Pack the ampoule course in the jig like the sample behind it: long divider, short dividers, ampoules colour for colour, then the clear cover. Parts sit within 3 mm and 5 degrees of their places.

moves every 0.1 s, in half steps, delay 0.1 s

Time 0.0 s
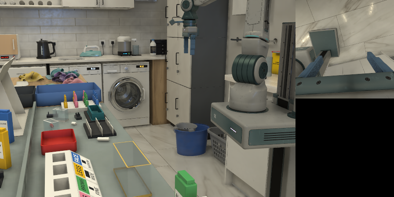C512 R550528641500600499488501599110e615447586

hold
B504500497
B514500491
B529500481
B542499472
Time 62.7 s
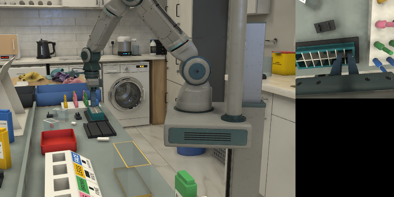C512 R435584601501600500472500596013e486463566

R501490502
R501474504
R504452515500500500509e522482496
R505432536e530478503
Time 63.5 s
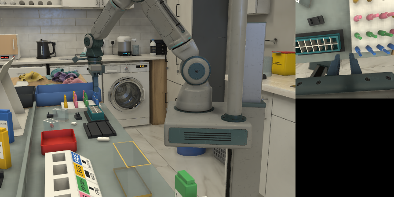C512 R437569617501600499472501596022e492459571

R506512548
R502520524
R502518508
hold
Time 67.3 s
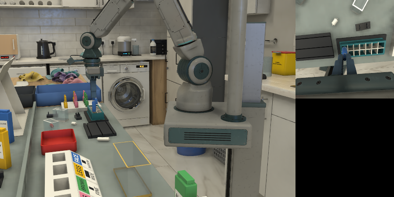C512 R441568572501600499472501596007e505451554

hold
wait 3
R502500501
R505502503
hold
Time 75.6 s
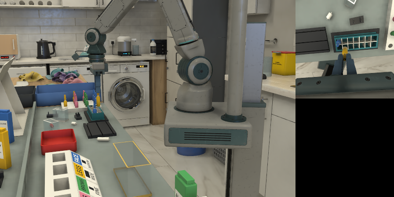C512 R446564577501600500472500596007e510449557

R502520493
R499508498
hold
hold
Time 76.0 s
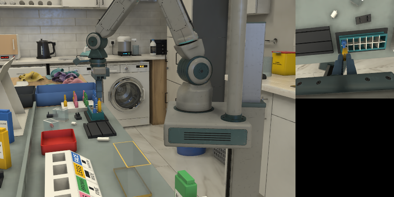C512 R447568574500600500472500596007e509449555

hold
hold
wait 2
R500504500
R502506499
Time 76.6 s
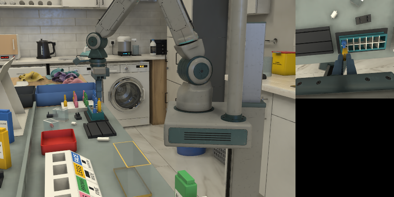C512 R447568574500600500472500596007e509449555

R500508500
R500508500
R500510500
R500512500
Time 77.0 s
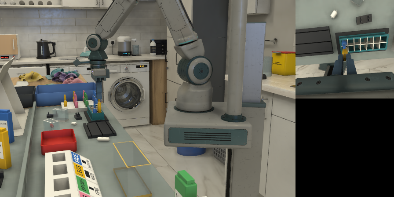C512 R447570574500600499472501596007e508450555

R500512500
R500512500
R500510500
R500510500
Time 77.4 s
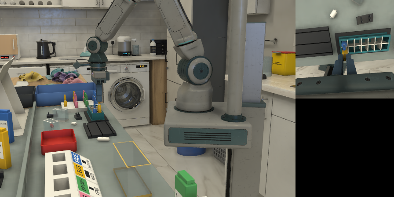C512 R447573574500600500472500596007e506451555

R500512500
R502512499
R502510499
R500508500
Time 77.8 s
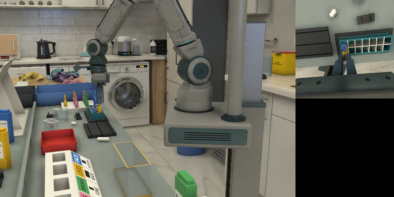C512 R447575574500600500472501596007e504452555

R500508500
hold
hold
hold
R500500500500500500510
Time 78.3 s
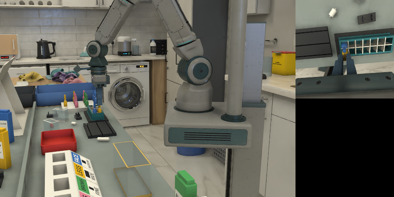C512 R447576574500600500472500596007e503452555

R500500500500500500504
hold
hold
R501488502
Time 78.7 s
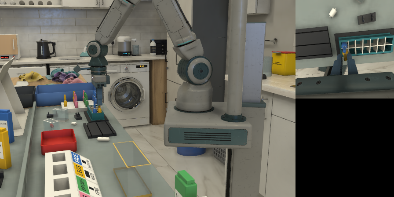C512 R447576574500600500472500596011e503452555

R501468502
R497458505
R493462512
R482476536499500498510
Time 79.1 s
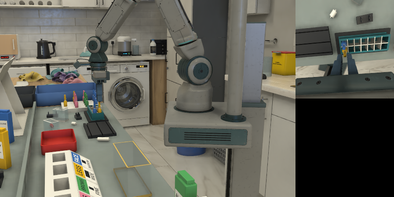C512 R447571574500600500472500596011e507450556

R470490566
R456498592
R446500611
R442500620
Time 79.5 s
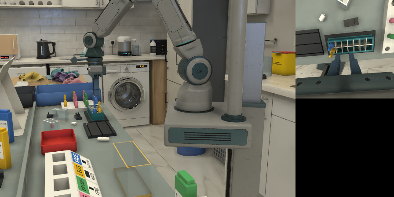C512 R439568589501600499472501596021e499454562

R443500622
R448502611
R455506590502500501500e449540536
R469514562
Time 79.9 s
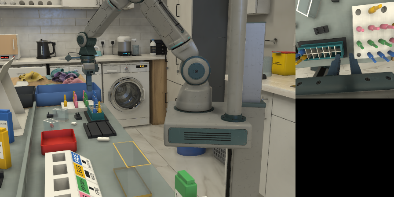C512 R429568611501600498472502596021e489460570

R483524531
R495524514
R499514504
hold
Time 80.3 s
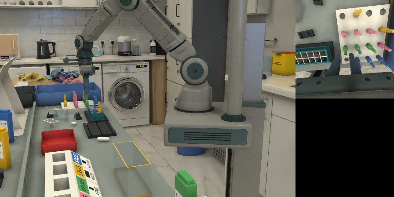C512 R424572620500600499472501596021e483466574

hold
hold
R500512500
R498524501
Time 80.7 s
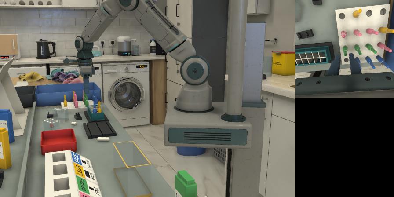C512 R424573620500600500472500596021e483466574

R498526501
R500520500
R501514502
R501508502500500500485
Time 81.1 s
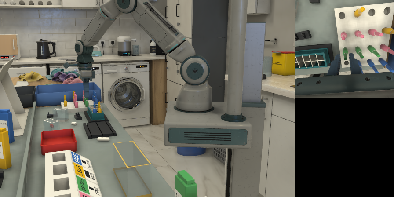C512 R424578620500600500472500596021e481468575

hold
hold
R500500500
hold
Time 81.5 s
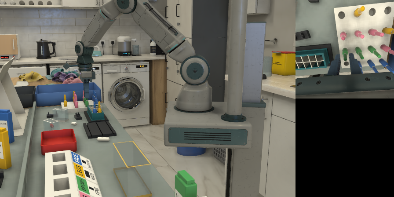C512 R424578620500600500472500596007e481468575

hold
R500498500
R500482500
R500460500
R502434493
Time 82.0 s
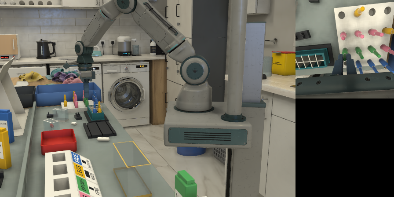C512 R424576620500600500472500596007e482467575

R508424483
R518444458
R528474431
R533492405
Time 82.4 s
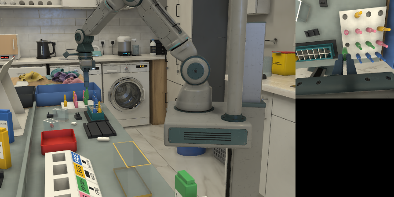C512 R427563614500600500472500596007e491459569

R541498388
R544500381
R543502386e552472453
R536508406
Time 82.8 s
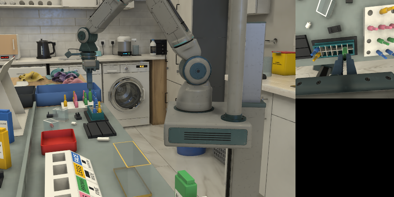C512 R435563591500600500472500596007e502452559

R527514429
R514522459
R508526482
R502520493
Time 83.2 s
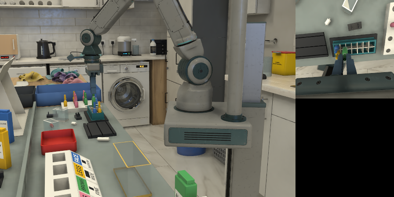C512 R440566578500600500472500596007e505451556

hold
hold
hold
hold
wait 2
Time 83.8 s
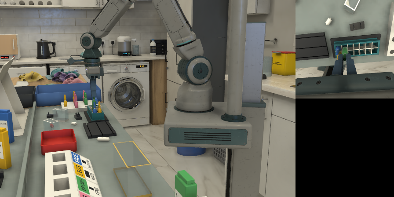C512 R440568577501600500472500596007e504452556

R500500500
R499502498
R499504496
hold
R499504498
R500506500
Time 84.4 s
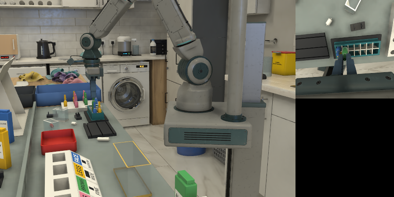C512 R440569577501600500472500596007e503452556

R500510500
R500510500
R500510500
R500512500
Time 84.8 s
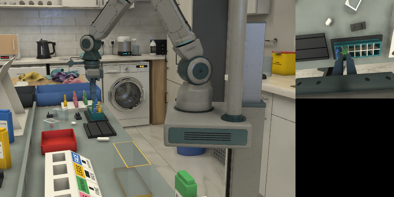C512 R440571577501600500472500596007e502452556

R500512500
R500512500
R500512500
R501512502
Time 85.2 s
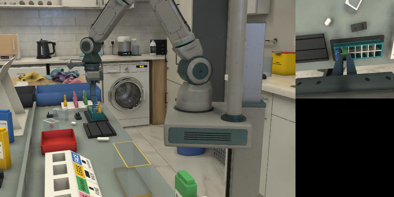C512 R440574577501600500472500596007e500454556

R501510502
R500508500
R500508500
R500508500
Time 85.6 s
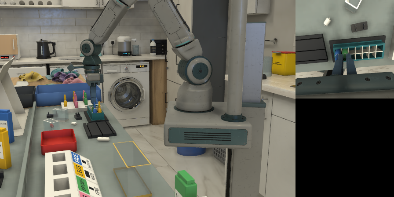C512 R440575577501600500472500596007e499454556

R500506500
hold
hold
R500500500498500501504
hold
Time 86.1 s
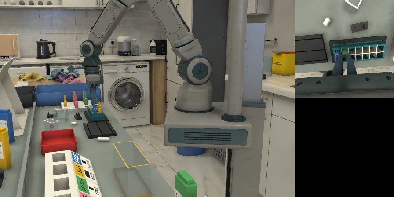C512 R440576577501600500472500596007e498454556

hold
hold
R500488500
R500466500
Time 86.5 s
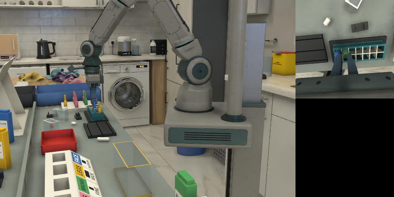C512 R440576577500600499472501596011e498454556

R501450510
R499446527
R494458557502500499510
R489480592
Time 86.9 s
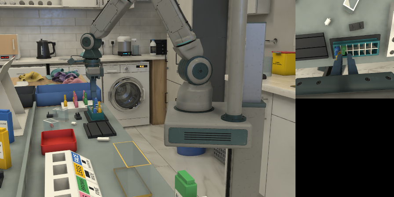C512 R440567579500600499472501596011e503452557

R486496619
R485500632e456526545
R486500636e453530549
R484500636500500500500e453534558
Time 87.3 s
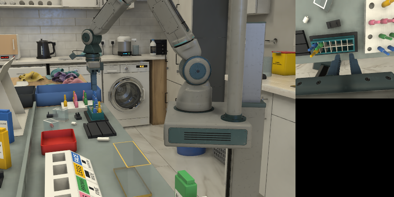C512 R437565606500600499472501596021e496456568

R485508626e455536559
R488520606
R492530572
R495536536
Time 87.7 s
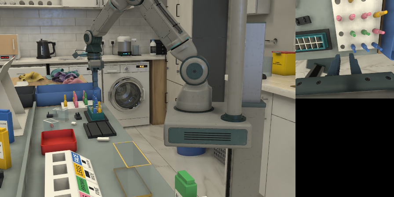C512 R434567628500600499472501596021e489462577

R499530513
R501516502
hold
R500500500
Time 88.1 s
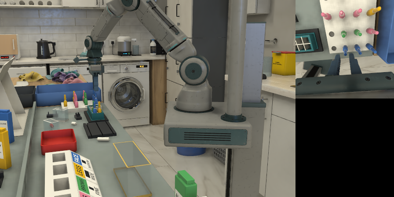C512 R433573633500600499472501596021e485466581

hold
R498506501
R499518502
R499526502
R500524500
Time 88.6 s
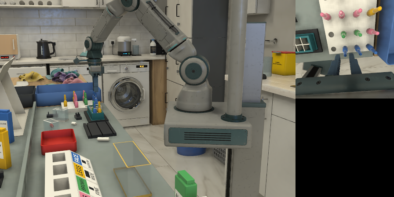C512 R433574633500600499472501596021e485466581

R500518500
R500510500
R500506500500500500485
hold
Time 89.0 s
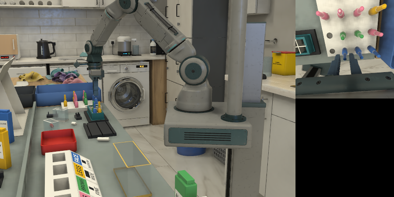C512 R433578633500600499472501596019e483468582

hold
hold
R500490500500500500497
R500472500
R501448498
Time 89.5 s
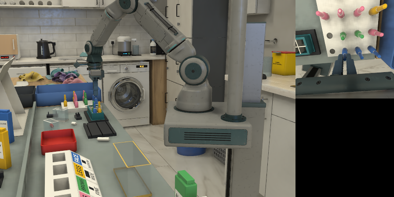C512 R433577633500600499472501596007e484467582

R502428491
R506432474
R511458448
R518484419
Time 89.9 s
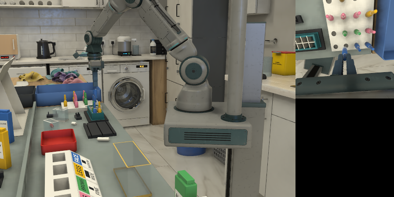C512 R434564630500600499472501596007e491460577

R523496397
R526500384e543468441
R527500379
R524500378
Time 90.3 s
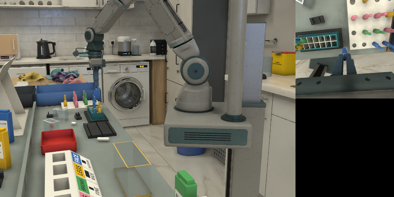C512 R438563611500600500472500596007e498455568

R525500382
R522504395
R518510417
R513518445
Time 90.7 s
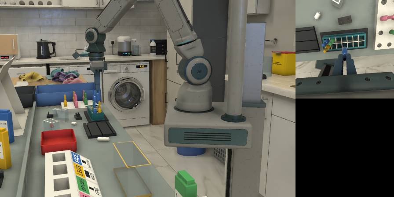C512 R444563586500600500472500596007e507450560

R507526471
R501524489
hold
hold
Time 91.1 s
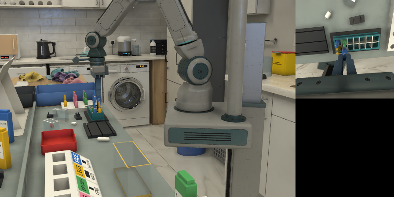C512 R445568579501600500472500596007e507450557

hold
hold
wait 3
R500502500
R500506500
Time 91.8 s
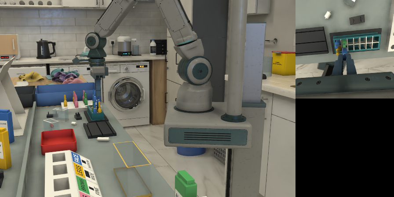C512 R445568579501600500472501596007e507450557

R498508501
R498508501
R500508500
R502510499
